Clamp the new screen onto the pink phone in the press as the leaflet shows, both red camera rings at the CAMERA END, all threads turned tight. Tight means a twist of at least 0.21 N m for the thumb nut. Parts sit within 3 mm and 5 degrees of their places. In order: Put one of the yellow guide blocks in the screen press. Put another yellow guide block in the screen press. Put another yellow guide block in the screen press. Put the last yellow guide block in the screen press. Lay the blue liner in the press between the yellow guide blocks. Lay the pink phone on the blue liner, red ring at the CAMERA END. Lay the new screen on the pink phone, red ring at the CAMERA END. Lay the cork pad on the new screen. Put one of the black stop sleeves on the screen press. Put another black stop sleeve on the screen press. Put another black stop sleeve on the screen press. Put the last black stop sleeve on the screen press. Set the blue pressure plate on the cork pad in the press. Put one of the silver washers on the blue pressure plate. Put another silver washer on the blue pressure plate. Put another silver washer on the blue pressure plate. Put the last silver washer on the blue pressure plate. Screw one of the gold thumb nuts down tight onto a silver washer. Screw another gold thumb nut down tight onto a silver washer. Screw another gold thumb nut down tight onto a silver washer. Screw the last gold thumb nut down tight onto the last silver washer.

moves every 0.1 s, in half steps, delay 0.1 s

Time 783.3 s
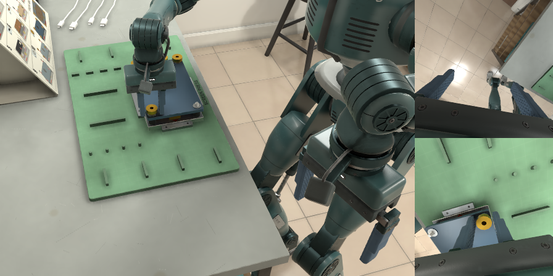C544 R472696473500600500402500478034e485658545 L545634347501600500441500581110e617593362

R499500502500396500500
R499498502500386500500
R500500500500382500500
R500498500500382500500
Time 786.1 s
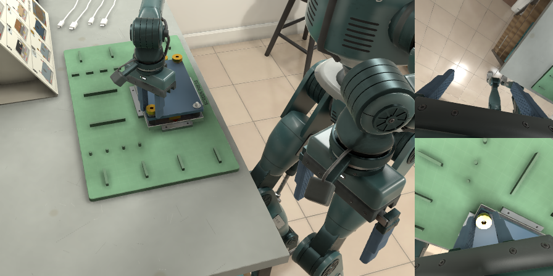C544 R472696473499600500415500553034e478640548 L545634347501600500441500581110e617593362

hold
R500500500500500500466
hold
R500500500
hold
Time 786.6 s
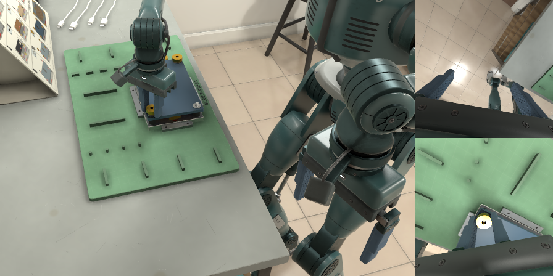C544 R472696473499600500415500553026e478640548 L545634347501600500441500581110e617593362

hold
hold
R500500500500526500500
R500500500500570500500
R500500500500604500500
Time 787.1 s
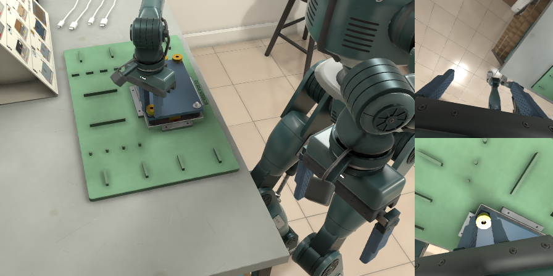C544 R472696473499600500419500558025e478640548 L545634347501600500441500581110e617593362

R500500500500616500500e501504498
R500500500500616500500
R500500500500616500500
R500500500500618500500
